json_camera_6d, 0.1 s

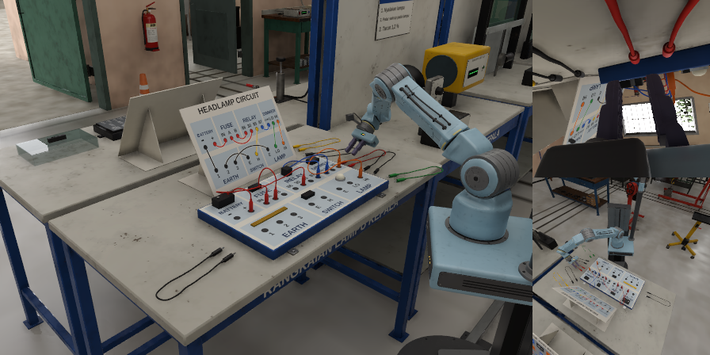R 315 -105 1731, -63 77 -15, 59 35 -73, 23. Base. Camera 666, 0 -90 -43
{"arm": {"position": [0.315, -0.105, 1.731], "rotation": [0.506, 0.542, 0.671, 0.592, 0.347, -0.727], "gripper": 0.023}, "base": [0.000, 0.000, 0.000]}

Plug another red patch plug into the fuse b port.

{"arm": {"position": [0.312, -0.103, 1.728], "rotation": [0.503, 0.547, 0.669, 0.592, 0.346, -0.728], "gripper": 0.023}, "base": [0.000, 0.000, 0.000]}
